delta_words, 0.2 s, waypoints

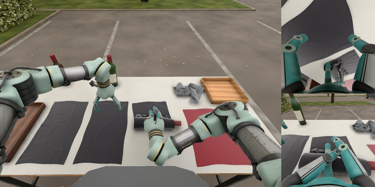R 55 546 416, -5 22 97, 87 49 -7, 30, tips 0 34 130, 13 13 155, -16 8 155. L -173 563 472, 0 100 0, 0 0 100, 118, tips 0 67 147, 58 -33 147, -58 -34 147. Base. Head 0 45. Camera 1472, 0 71 70, 100 0 0

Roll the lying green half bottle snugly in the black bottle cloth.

R down 3 tipaway 0t500500500i500500500m499500500 L open 1t500500500i500500500m500500500 B500500500 E500500
